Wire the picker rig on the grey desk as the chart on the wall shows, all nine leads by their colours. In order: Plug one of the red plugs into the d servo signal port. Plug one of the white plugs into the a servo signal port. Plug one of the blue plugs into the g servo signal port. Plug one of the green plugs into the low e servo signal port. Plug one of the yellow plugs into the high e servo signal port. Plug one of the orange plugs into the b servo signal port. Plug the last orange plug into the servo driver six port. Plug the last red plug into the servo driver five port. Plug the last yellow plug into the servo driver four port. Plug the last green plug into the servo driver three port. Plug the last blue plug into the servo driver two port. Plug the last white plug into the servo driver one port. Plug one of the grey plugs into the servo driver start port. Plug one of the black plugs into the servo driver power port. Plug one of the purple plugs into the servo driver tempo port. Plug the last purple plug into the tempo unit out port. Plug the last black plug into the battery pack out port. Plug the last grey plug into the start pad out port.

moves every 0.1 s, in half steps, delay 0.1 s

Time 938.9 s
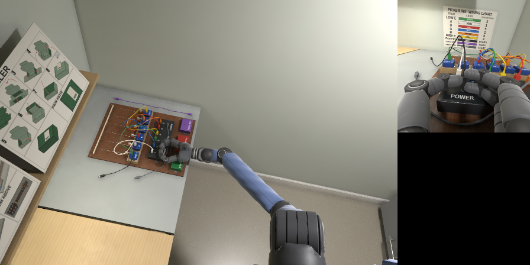C556 R492873466402513515515496599003t500486659i515510661m485512661e634825363

R500496503
R501496501
R501498499
R501500499
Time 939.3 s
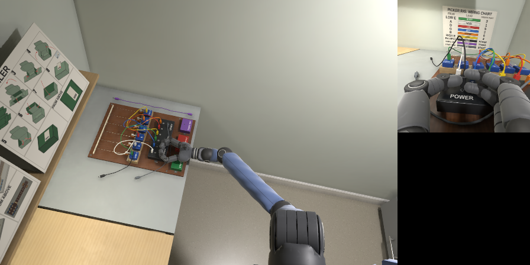C556 R492873466402513515515496599003t500486659i515510660m485512661e634825363

R501502499
hold
hold
R504498501
R507498501
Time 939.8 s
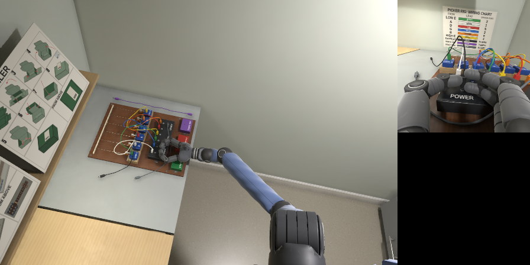C556 R492873466402513515515496599003t500486659i515510661m485512661e634825363

hold
R504496498
R503496497
R501498499
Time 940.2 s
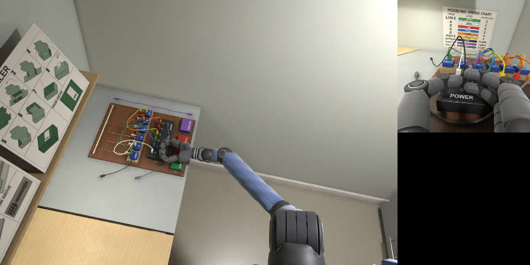C556 R492873466402513515515496599003t500486659i515510660m485512661e634825363

R501500499
R503502497
hold
R506502500
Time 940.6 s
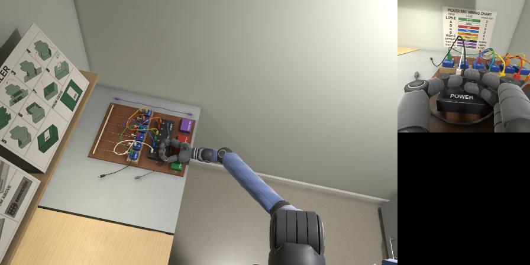C556 R492873466402512515515496599003t500486659i515510660m485512661e634825363

R507500498
R507498495
R503500497
hold
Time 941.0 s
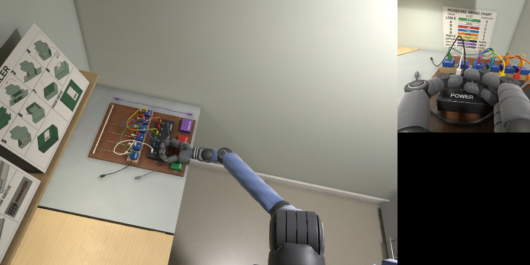C556 R493873466402512515515496599003t500486659i515510660m485512661e634825363

R503502497
hold
R503504497
hold
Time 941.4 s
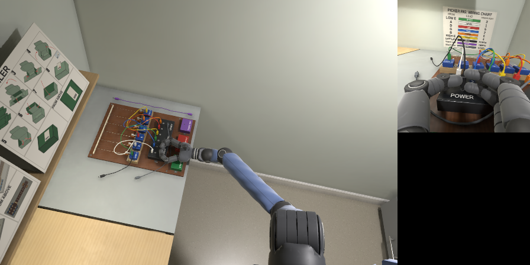C556 R492873466402512515515496599003t500486659i515510660m485512661e634825363

R505500494
R504500496
R500502497
hold
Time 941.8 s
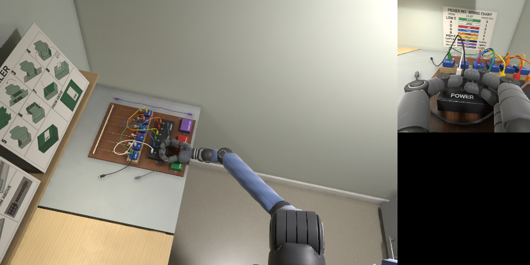C556 R492873466402512515515496599003t500486659i515510660m485512661e634825363

R501504496
hold
R501502496
R501498493
R502500491
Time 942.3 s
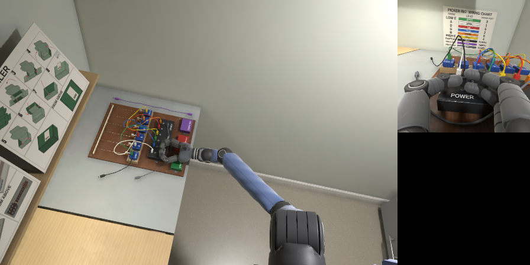C556 R493873465402513515515496599003t500486659i515510660m485513661e634825363

R501498490
R498496493
R498498496
R500500497
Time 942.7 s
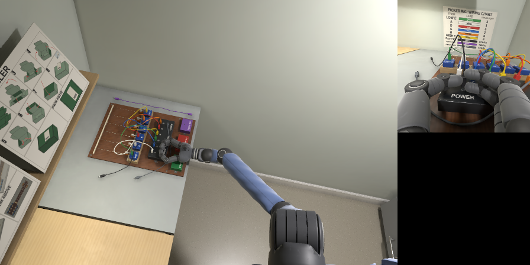C556 R492873465402513515515496599003t500486659i515510660m485513661e634826362

R500502497
hold
R500504497
R500502494
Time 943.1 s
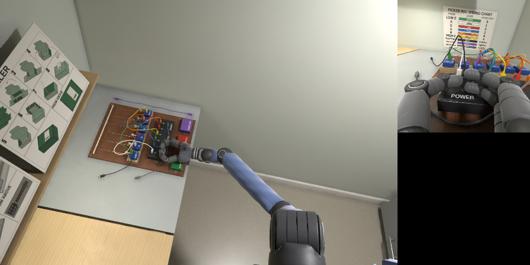C556 R492873465402513515515496599003t500486659i515510660m485513661e634825363

R495500493
hold
R497498494
R497496494
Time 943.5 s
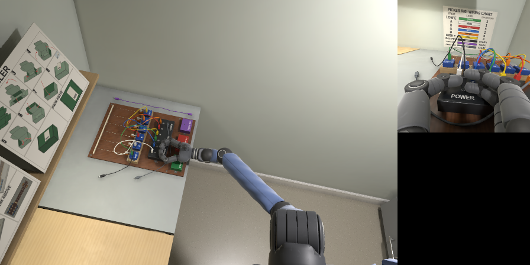C556 R492873465402513515515496599003t500486659i515510660m485513661e634826362

R498498496
R500500497
R500502497
hold
R498504496
R497502497
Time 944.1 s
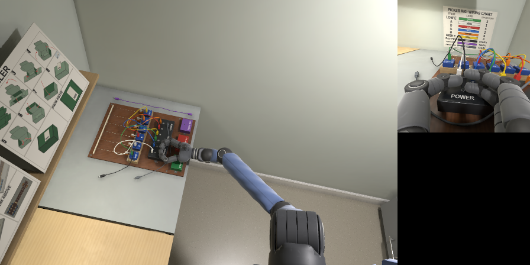C556 R492873465402513515515496599003t500486659i515510660m485513661e634826363

R496500499
hold
R496498499
R497496500
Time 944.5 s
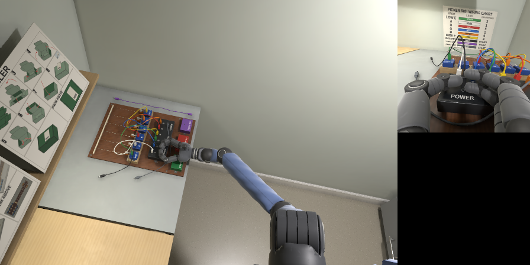C556 R492873465402513515515496599003t500486659i515510660m485513661e634826363

R500498500
R500500500
hold
R500502497
R499502499
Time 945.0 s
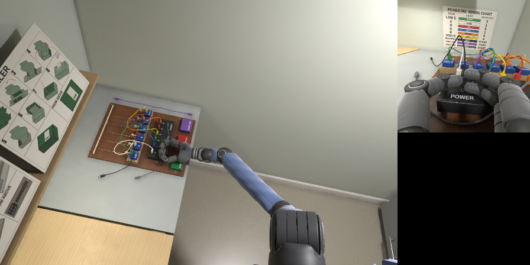C556 R492873466402513515515496599003t500486659i515510660m485513661e634825363

R501500501
hold
R500498503
R503496500
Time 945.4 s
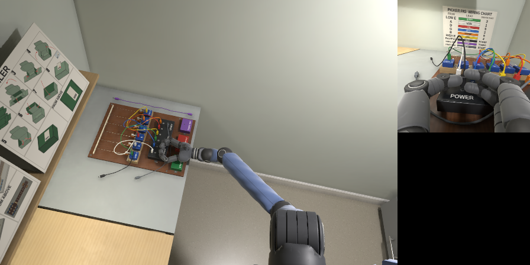C556 R492873466402513515515496599003t500486659i515510660m485512661e634825363

R503496497
R501498496
R503500497
R503502497
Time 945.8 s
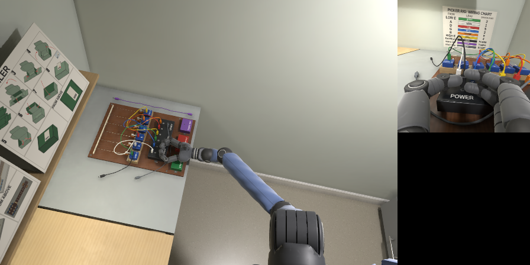C556 R492873466402513515515496599003t500486659i515510660m485512661e634826362

hold
hold
R503500497
R504498496
hold
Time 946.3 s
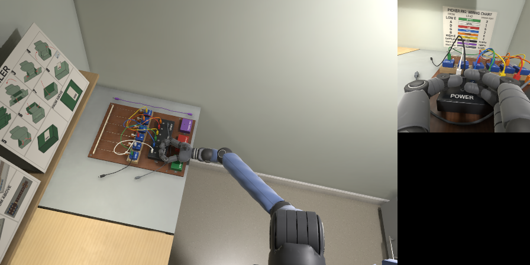C556 R492873466402513515515496599003t500486659i515510660m485512661e634826362

R501496496
hold
R503498497
R504500496
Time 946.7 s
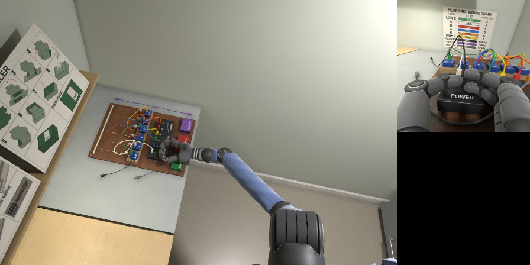C556 R492873466402513515515496599003t500486659i515510660m485512661e634826362

R504502496
R501502496
R503502497
R503504497
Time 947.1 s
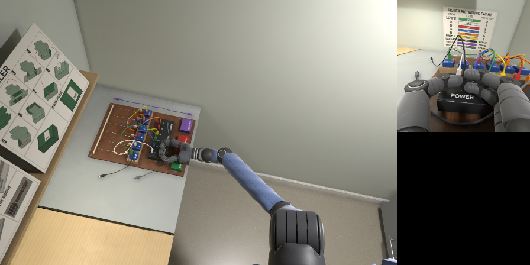C556 R492873465402512515515496599003t500486659i515510660m485513661e634826362

hold
R503504497
R501504499
hold
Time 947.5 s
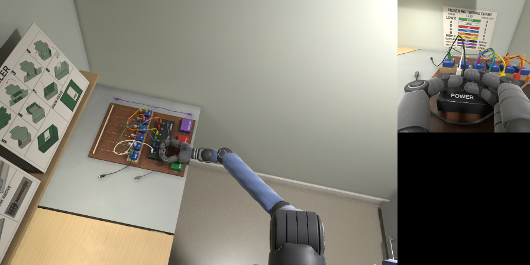C556 R492873466402512515515496599003t500486659i515510660m485512661e634825363

hold
R501502499
hold
R501500496
R501498496
R500498497
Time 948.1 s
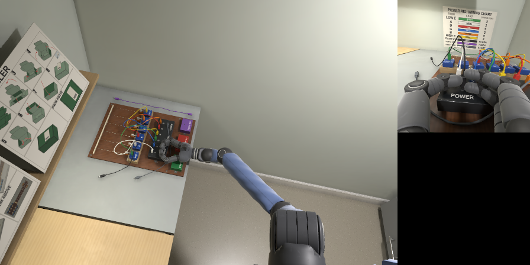C556 R492873465402513515515496599003t500486659i515510660m485513661e634826362

hold
R501494496
R500496497
R498500496
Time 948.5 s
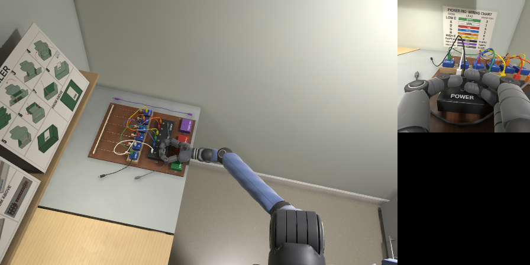C556 R492873466402513515515496599003t500486659i515510660m485512661e634826362

hold
hold
R500498497
R503496497499500499500t500517489i500486492m500483491
R503494497
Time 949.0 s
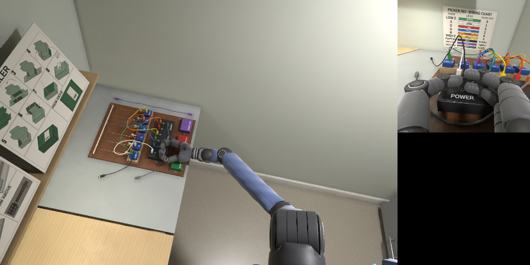C556 R492873465402513515515496599003t500486659i515510660m485513661e634826362

R504492496500500497500t500516490i500488493m500485492
R507492495
R510494495
R510498495t500515491
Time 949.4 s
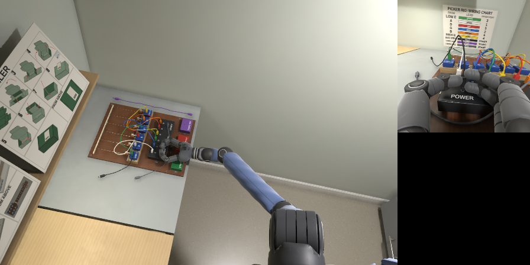C556 R493872465402515515515496599003t500486659i515510661m485513662e636825362

R507498495
R504500498
hold
R501502499
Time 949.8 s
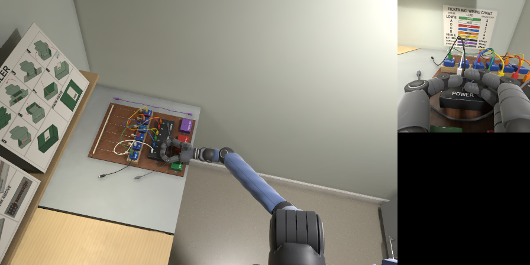C556 R494872465402514515515496599003t500486659i515510661m485513662e636825362

R500504497m500486492
hold
R501506499
hold
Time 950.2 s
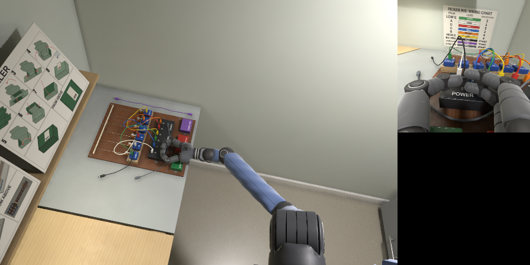C556 R494872465402514515515496599003t500486659i515510661m485513662e636825362

hold
R503502497t500516490m500485492
R501500499t500517489i500487492m500484491
R500498497
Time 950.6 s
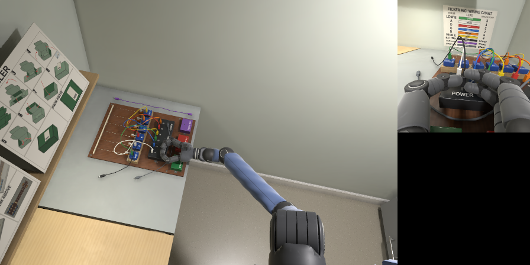C556 R494872465402514515515496599003t500486659i515510661m485512662e636825362

R499496499500500503500
R496496499
R494496497500500503500
R496498499
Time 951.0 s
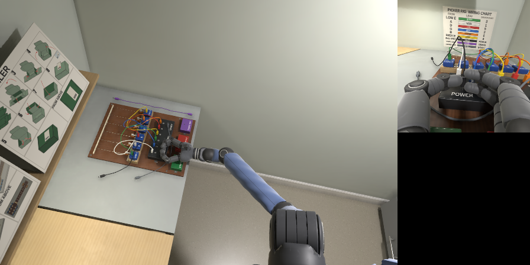C556 R494872465402513515515496599003t500486659i515510661m485512662e635826362

R496498499501500501500
hold
R500498497501500501500
R501500499
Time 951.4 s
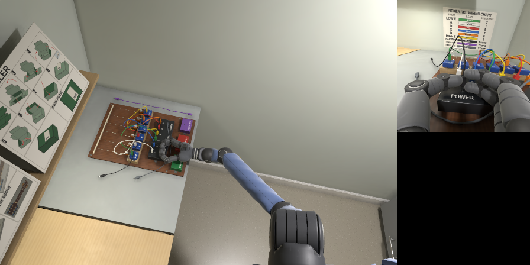C556 R493872465402512515515496599003t500486659i515510661m485513662e634826362

R501502499
hold
hold
hold
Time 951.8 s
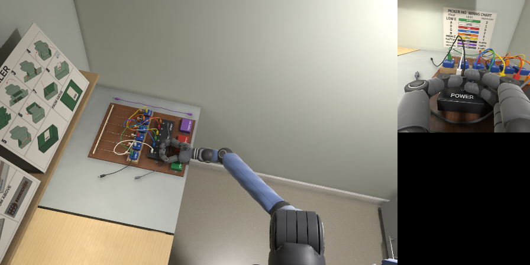C556 R493873465402512515515496599003t500486659i515510661m485513662e634826362

R500496497
R500494497
R501494499
R503494497
R503496497
R503498497
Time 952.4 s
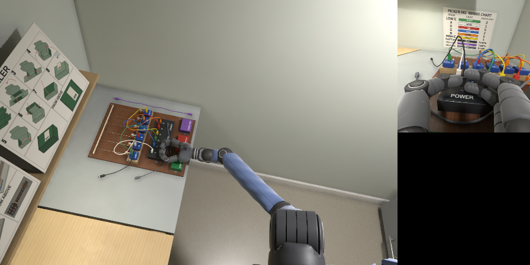C556 R493872465402512515515496599003t500486659i515510661m485513662e634826362

R503500497
R503502497
hold
hold
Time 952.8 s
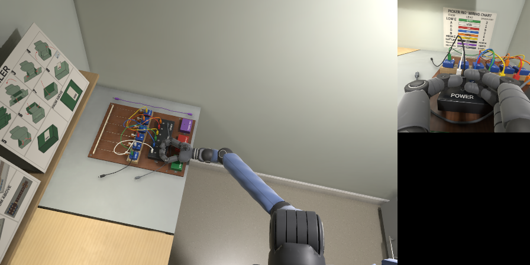C556 R493873465402512515515496599003t500486659i515510661m485513662e634826362

hold
R503502497t500518489i500486492m500483490
R503504497
R503504497
R501506496t500518488
R501508496
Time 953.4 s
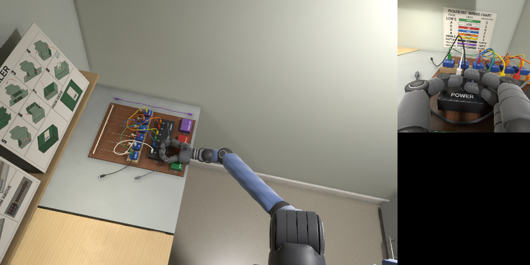C556 R493873465402511515515496599003t500486659i515510661m485513662e634826362

R501510496
hold
hold
R503506497
R503502497
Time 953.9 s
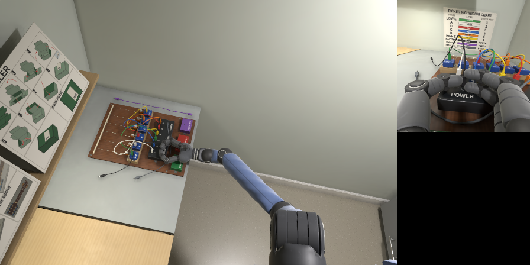C556 R493873465402512515515495599003t500486659i515510661m485513662e634826362

R503500497
R503496497
hold
hold
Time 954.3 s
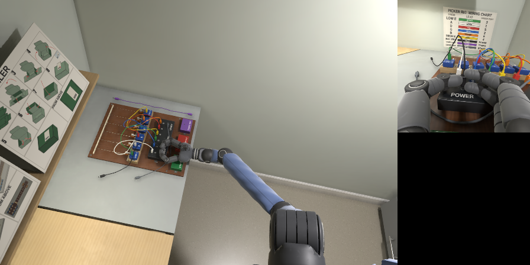C556 R493873465402512515515496599003t500486659i515510661m485513662e634826362

hold
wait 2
R506498497
hold
hold
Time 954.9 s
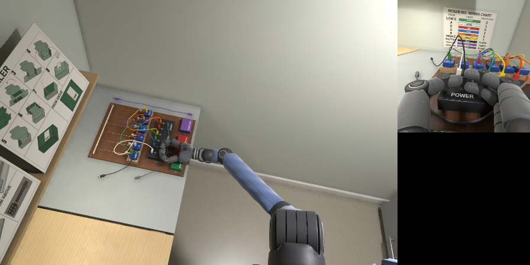C556 R493873465402512515515496599003t500486660i515510661m485513662e634826362

hold
R506498497
hold
hold
R506498497
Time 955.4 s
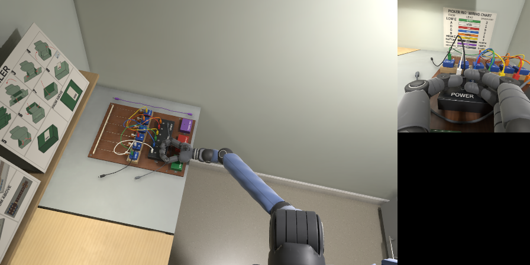C556 R493873465402511515515496599003t500486660i515510661m485513662e634826362

R508498497
hold
hold
R506498497
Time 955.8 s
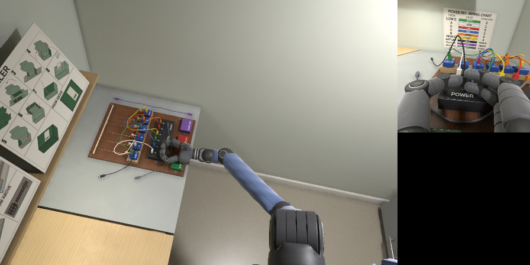C556 R493873465402511515515496599003t500486660i515510661m485513662e635826362

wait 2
R503498497
R500500497
R500502497
R500504497
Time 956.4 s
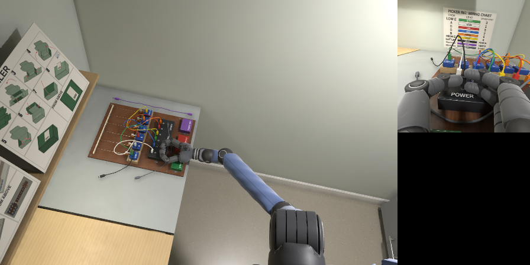C556 R493873465402511515515496599003t500486660i515510661m485513662e634826362

hold
R500504497
hold
hold
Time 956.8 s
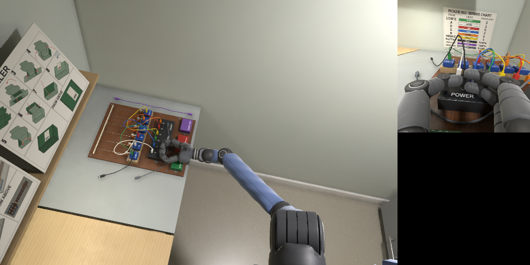C556 R493873465402512515515496599003t500486659i515510661m485513662e634826362

R499504499498500493500
R497502497497500486500
hold
R499504499498500496500
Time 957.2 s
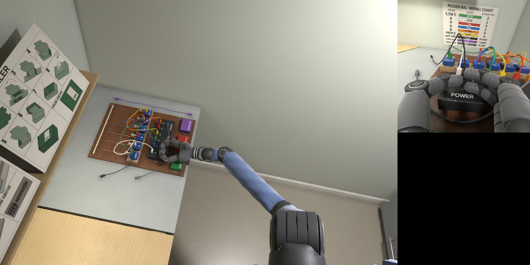C556 R493873465403518515515496599003t500486659i515510661m485513662e635825363

hold
R500504497
hold
hold
R497504497498500493500
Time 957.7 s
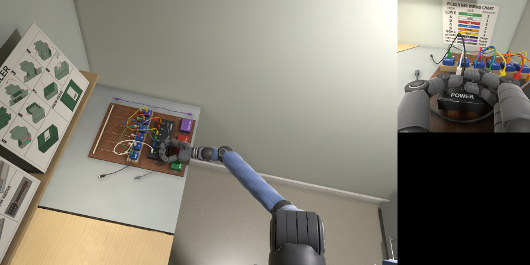C556 R493873465403518515515496599003t500486659i515510661m485513662e635825363

R497504497497500486500
R497504497498500487500
hold
R500504497500500500500
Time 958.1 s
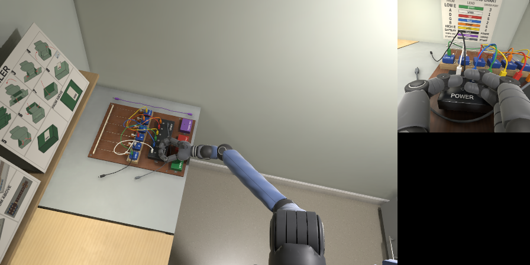C556 R492873466405526515514496599003t500486659i515510661m485513662e637824365

hold
hold
R503502497500500506500
R503500497502500510500
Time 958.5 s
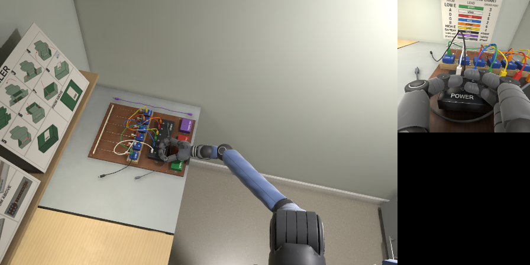C556 R492873466404524515514496599003t500486659i515510661m485513662e636824364

R503500497502500510500
R503498497502500507500
hold
R500498497500500503500
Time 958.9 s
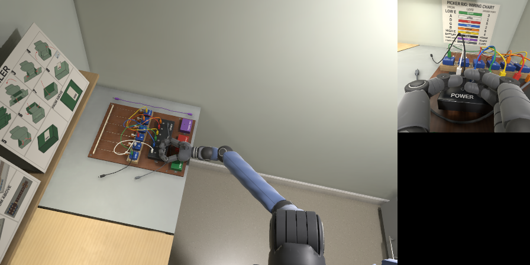C556 R492873465403519515515496599003t500486659i515510661m485513662e636825363

hold
hold
hold
R501498496
hold
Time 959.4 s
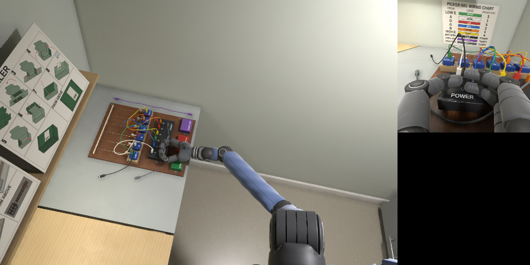C556 R492873465403518515515496599003t500486659i515510661m485513662e635825363

hold
R500498494
hold
R500498494
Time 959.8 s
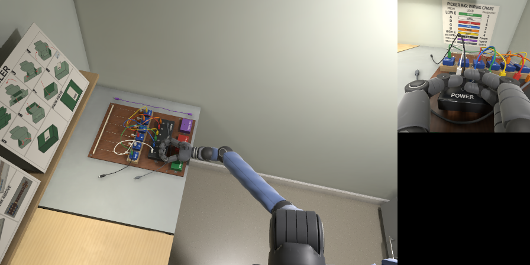C556 R492873465403518515515496599003t500486659i515510661m485513662e635825363

hold
hold
R500498497
R501498499
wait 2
R500498500
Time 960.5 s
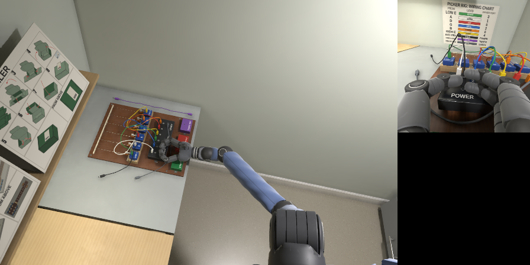C556 R492873465403518515515496599003t500486659i515510661m485513662e635825363

hold
hold
R501498501
hold
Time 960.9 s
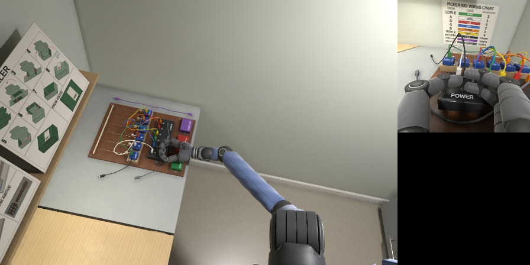C556 R492873466403518515515496599003t500486659i515510661m485513662e635825363

hold
R500500500
R500502497497502500500
R501506499494502500500
